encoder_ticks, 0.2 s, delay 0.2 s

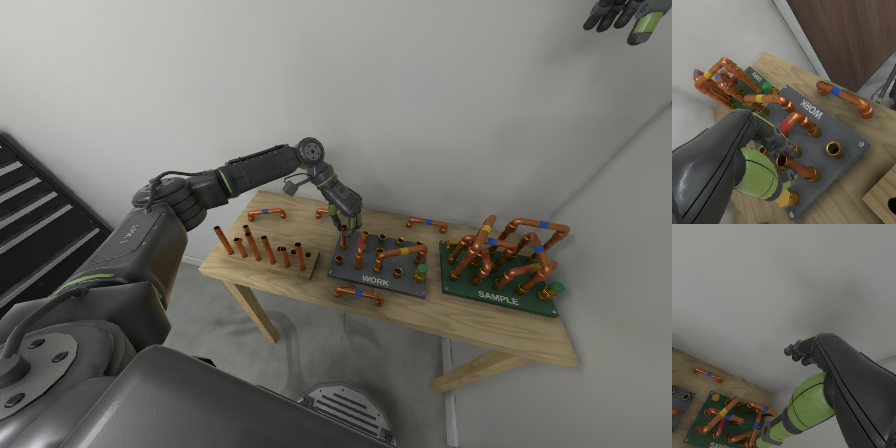R joints 129 26 -82 60 -94 99 -144, 551 -181 522, 0 0 -100, 100 -4 0, 96, tips 15 -12 123, 21 106 124, 4 106 125, -13 107 122, -28 104 102. L joints 73 40 -75 80 112 -74 -67, 496 136 90, -1 -4 -100, 19 98 -4, 7, tips 15 -33 124, 24 -56 125, 6 -55 125, -10 -43 56, -22 -42 51. Torso joints 457. Base. Camera 100 26 559, 64 22 -74, 32 -95 0
3513,2342,1115,2735,977,3178,408,96,15,-12,123,21,106,124,4,106,125,-13,107,122,-28,104,102,2876,2502,1200,2958,3321,1201,1283,7,15,-33,124,24,-56,125,6,-55,125,-10,-43,56,-22,-42,51,457,0,0,2048

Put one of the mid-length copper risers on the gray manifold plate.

3513,2342,1115,2735,977,3178,408,96,15,-12,123,21,106,124,4,106,125,-13,107,122,-28,104,102,2868,2500,1200,2954,3318,1204,1278,0,16,-45,120,23,-49,122,5,-49,122,-10,-44,55,-22,-42,51,457,0,0,2048
